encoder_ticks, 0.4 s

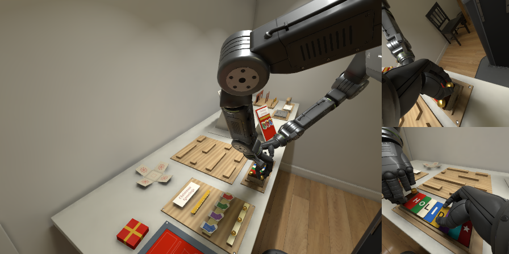R joints 0 45 -59 90 5 0 76, 320 -119 835, -9 64 -76, 99 16 2, 15, tips 14 20 104, 13 58 105, 5 36 62, -8 34 55, -17 33 50. L joints 70 8 -142 82 -21 17 65, 297 -8 849, -2 -4 -100, 55 83 -5, 8, tips 14 -27 104, 20 -48 105, 5 -46 105, -9 -35 48, -18 -34 43. Torso joints 930. Base. Camera 236 597 1296, 49 -76 -42, -84 -55 2
2053,2560,1381,3069,2110,2053,2910,15,14,20,104,13,58,105,5,36,62,-8,34,55,-17,33,50,2846,2142,430,2979,1814,2244,2786,8,14,-27,104,20,-48,105,5,-46,105,-9,-35,48,-18,-34,43,930,0,0,2048

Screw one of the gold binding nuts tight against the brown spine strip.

2047,2550,1388,3057,2103,2057,2903,19,2,16,104,12,59,105,5,36,63,-8,34,56,-17,33,50,2823,2156,483,2956,1634,2317,2894,8,14,-26,104,20,-48,105,5,-47,105,-9,-35,48,-18,-35,43,930,0,0,2048
